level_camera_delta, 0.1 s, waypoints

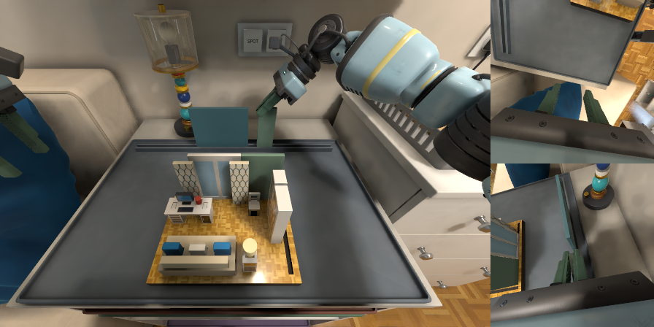R 44 243 450, -64 77 1, 0 -1 100, 7. L -357 195 208, 0 100 1, 1 1 -100, 45. Base. Head 0 45. Camera 392, 0 71 71, 100 0 0

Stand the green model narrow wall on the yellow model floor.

R502483500499499500498 L500500500500500498500 B500500500 E500497
